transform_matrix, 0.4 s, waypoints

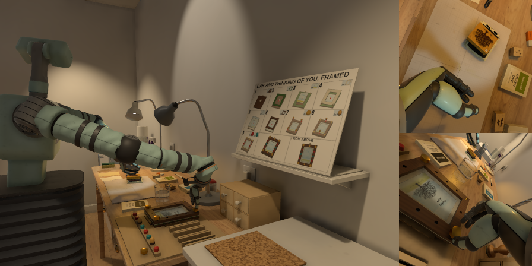R 592 -255 64, 0 0 -100, 12 99 0, 29, tips 12 19 104, 17 60 105, 3 60 106. L 446 241 112, 90 -15 -42, 33 -41 85, 13, tips 10 -16 105, 17 -43 105, 3 -42 105. Base. Camera 198 -1168 445, 41 91 -9, 91 -41 -1
right matrix: -0.993 0.117 0.003 0.592 0.117 0.993 0.000 -0.255 -0.003 0.000 -1.000 0.064; gripper: 0.029; thumb: 0.012 0.019 0.104; index: 0.017 0.060 0.105; middle: 0.003 0.060 0.106
left matrix: 0.299 0.328 0.896 0.446 0.900 -0.409 -0.150 0.241 0.318 0.851 -0.417 0.112; gripper: 0.013; thumb: 0.010 -0.016 0.105; index: 0.017 -0.043 0.105; middle: 0.003 -0.042 0.105
base: 0.000 0.000 0.000

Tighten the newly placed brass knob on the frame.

right matrix: -0.992 0.123 0.003 0.592 0.123 0.992 -0.005 -0.254 -0.004 -0.005 -1.000 0.047; gripper: 0.017; thumb: 0.012 0.021 0.104; index: 0.017 0.052 0.105; middle: 0.003 0.050 0.106
left matrix: 0.299 0.326 0.897 0.447 0.899 -0.411 -0.150 0.241 0.319 0.852 -0.416 0.112; index: 0.017 -0.042 0.105; middle: 0.003 -0.041 0.105
